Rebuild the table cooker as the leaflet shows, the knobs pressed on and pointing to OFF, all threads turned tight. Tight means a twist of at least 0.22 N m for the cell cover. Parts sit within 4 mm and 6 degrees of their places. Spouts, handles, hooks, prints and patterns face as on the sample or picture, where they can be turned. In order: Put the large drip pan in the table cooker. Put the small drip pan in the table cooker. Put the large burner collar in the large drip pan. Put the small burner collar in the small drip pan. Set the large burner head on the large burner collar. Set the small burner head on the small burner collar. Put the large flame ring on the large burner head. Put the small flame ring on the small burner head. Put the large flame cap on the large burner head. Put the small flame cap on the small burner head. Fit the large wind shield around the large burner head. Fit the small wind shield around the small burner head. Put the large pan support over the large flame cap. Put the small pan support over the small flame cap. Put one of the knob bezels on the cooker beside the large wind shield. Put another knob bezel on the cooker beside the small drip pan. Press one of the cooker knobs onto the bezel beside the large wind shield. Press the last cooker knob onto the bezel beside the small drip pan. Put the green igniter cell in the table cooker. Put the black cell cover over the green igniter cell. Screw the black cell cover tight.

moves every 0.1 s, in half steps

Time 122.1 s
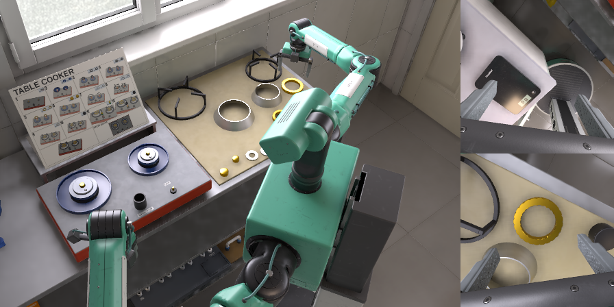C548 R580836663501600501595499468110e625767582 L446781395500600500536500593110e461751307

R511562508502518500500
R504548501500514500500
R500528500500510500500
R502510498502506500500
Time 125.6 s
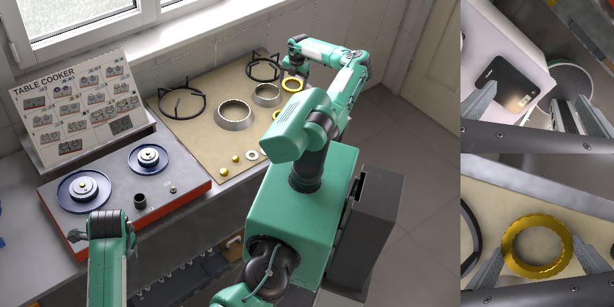C548 R581853664502600501590499457093e619765585 L446781396500600500536500593110e461751307

R495434491
R485424482
R467436464
R446456449
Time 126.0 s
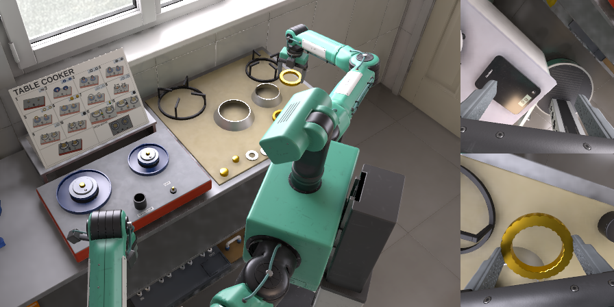C548 R575840659502600501590499457093e625765582 L446781395500600500536500593110e461751307

R428472438
R419480431e500504500
R417484427e493504505
R417484427e487502508
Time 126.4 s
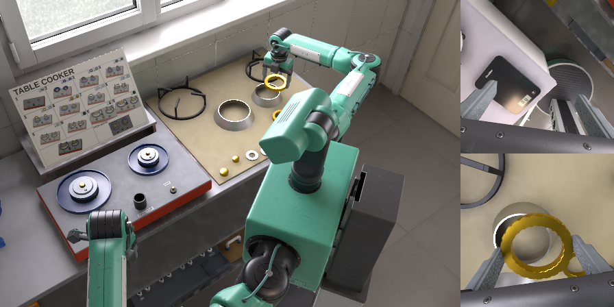C548 R559837646502600501590499457093e626765581 L446782395501600500536500593110e461751307

R416484425
R417484427
R417486427
R417486427
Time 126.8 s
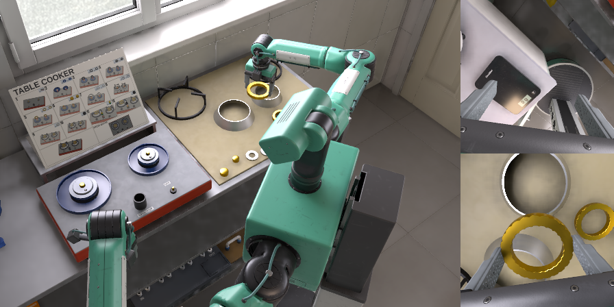C548 R541834630501600501590499457093e621764584 L446781395500600500536500593110e461751307

R419484427
R419484427
R419484429
R417484429
